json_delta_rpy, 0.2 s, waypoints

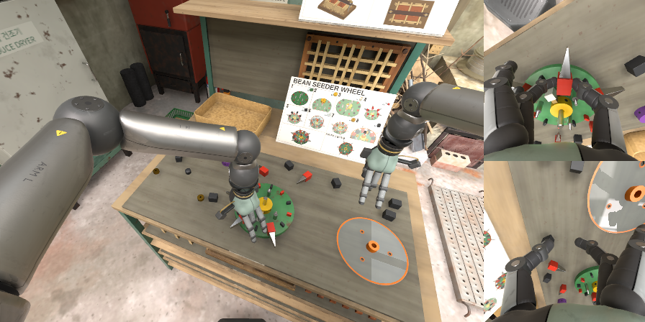R 569 -417 143, 0 0 -100, -96 28 0, 33, tips 0 -26 145, 23 102 129, 0 25 146, -23 101 131. L 468 -5 82, 0 0 -100, 78 63 0, 18, tips 0 19 145, 23 -78 145, 0 -17 146, -23 -77 145. Base. Head 0 48. Camera 135 -2 725, 67 0 -75, 0 -100 0

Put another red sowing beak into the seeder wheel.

{"right": {"position": {"x": -0.3, "y": 0.1, "z": -0.1}, "grip": 0.27, "thumb": {"thumb_x": 0.0, "thumb_y": -0.1, "thumb_z": -0.1}, "index": {"index_x": 0.0, "index_y": 0.0, "index_z": 0.1}, "middle": {"middle_x": 0.0, "middle_y": -0.1, "middle_z": -0.1}, "ring": {"ring_x": 0.0, "ring_y": 3.3, "ring_z": -3.2}}, "left": {"position": {"x": 0.3, "y": -0.2, "z": -6.3}, "rotation": {"roll": 0.1, "pitch": 0.1, "yaw": -0.5}, "grip": 0.03, "thumb": {"thumb_x": 0.0, "thumb_y": -12.4, "thumb_z": -5.1}, "index": {"index_x": 0.0, "index_y": 0.9, "index_z": 0.9}, "middle": {"middle_x": 0.0, "middle_y": 18.9, "middle_z": -7.8}, "ring": {"ring_x": 0.0, "ring_y": 0.4, "ring_z": 0.2}}, "base": {"forward": 0.0, "left": 0.1, "turn_left": 0.0}, "head": {"pan": 0.3, "tilt": 0.2}}
